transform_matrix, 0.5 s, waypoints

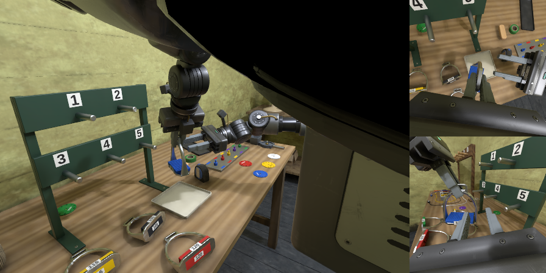R 589 -101 986, 28 96 -5, 93 -26 27, 36. L 557 -32 1021, 48 -14 -86, -28 -96 1, 10. Base. Camera 86 312 1229, 68 -66 -32, -70 -71 -2
right matrix: -0.249 0.926 0.285 0.589 0.121 -0.262 0.957 -0.101 0.961 0.273 -0.047 0.986; gripper: 0.036
left matrix: 0.832 -0.276 0.482 0.557 -0.236 -0.961 -0.144 -0.032 0.503 0.006 -0.864 1.021; gripper: 0.010
base: 0.000 0.000 0.000

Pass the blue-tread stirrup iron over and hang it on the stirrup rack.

right matrix: -0.277 0.920 0.276 0.588 0.132 -0.248 0.960 -0.096 0.952 0.302 -0.053 0.986
left matrix: 0.833 -0.266 0.485 0.557 -0.227 -0.964 -0.138 -0.031 0.504 0.004 -0.863 1.024; gripper: 0.000
base: 0.000 0.000 0.001
